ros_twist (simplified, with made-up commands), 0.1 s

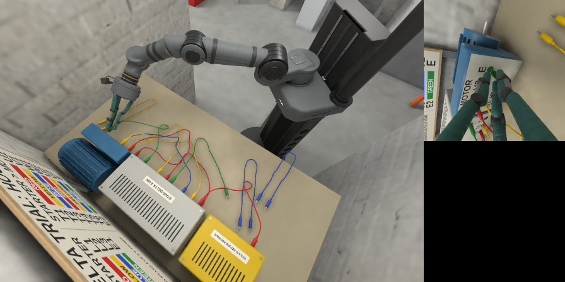R 875 14 130, 60 56 -57, 38 -83 -41, 15. Base. Camera 585 518 831, -13 -43 -90, -97 25 3

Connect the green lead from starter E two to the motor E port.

twist: {linear: {x: 0.000, y: 0.000, z: 0.000}, angular: {x: 0.00, y: 0.00, z: 0.00}}
gripper: {position: 0.000}
cmd_vel: {linear: {x: 0.000, y: 0.000}, angular: {z: 0.00}}
